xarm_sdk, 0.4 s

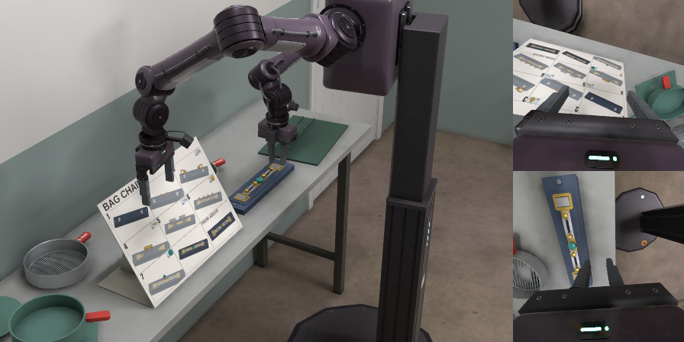R 308 -37 134, 0 0 -100, -99 16 0, 29. L 434 463 288, 0 0 -100, 0 100 0, 110. Base. Camera -409 1855 1259, 33 -80 -50, -93 -38 -2
right.set_servo_cartesian([308.3, -37.0, 133.8, 180.0, 0.0, -99.0])
right.set_gripper_position(222)
left.set_servo_cartesian([434.3, 462.8, 287.9, -179.9, -0.1, 180.0])
left.set_gripper_position(850)
base.move(0.0, 0.0, 0.0)

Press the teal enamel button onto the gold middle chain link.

finish()
